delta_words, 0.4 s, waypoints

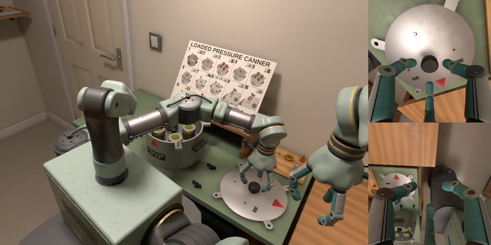R 302 444 349, 0 100 0, -90 0 -44, 59, tips 0 -38 146, 32 19 146, -32 19 146. L 295 702 644, 0 100 0, 54 0 84, 61, tips 0 39 146, 34 -19 147, -33 -19 146. Base. Camera 771, 2 57 82, 100 -4 0

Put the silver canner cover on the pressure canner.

R right 0 tipaway 0 open 1t500500500i500500500m500500500 L down 4 tipaway 0 close 2t500498501i497502500m501501500 B500500500
